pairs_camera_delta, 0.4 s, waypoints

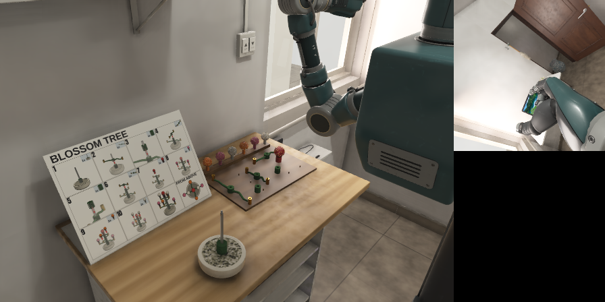R 346 -439 933, 42 -49 76, 90 31 -30, 48, tips 15 3 125, 15 89 125, 6 44 74, -10 40 66, -22 39 60. Camera 703, 1 -87 -50

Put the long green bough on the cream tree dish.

position x=-82 y=+121 z=+40 rotation rx=-10.8 ry=-12.4 rz=-12.7 grip=-23 thumb thumb_x=+0 thumb_y=+14 thumb_z=+0 index index_x=+0 index_y=-14 index_z=+0 middle middle_x=+0 middle_y=+0 middle_z=+0 ring ring_x=+0 ring_y=+0 ring_z=+0 little little_x=+0 little_y=+1 little_z=+1
